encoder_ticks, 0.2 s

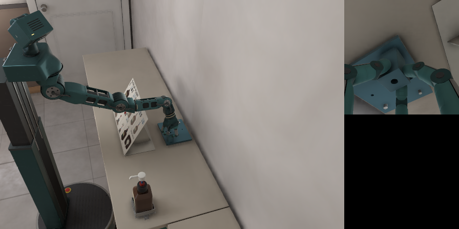R joints -11 55 31 -26 -71 -114, 651 95 77, -10 16 -98, -65 74 19, 25, tips 0 -27 151, 8 5 150, -23 13 151. Torso joints 704. Base. Camera 463 -1207 1377, 12 75 -66, 99 -13 3
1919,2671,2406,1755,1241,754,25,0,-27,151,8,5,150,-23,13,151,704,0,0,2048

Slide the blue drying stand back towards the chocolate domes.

1867,2672,2405,1748,1216,800,11,0,7,131,-25,-13,119,18,-11,118,704,0,0,2048
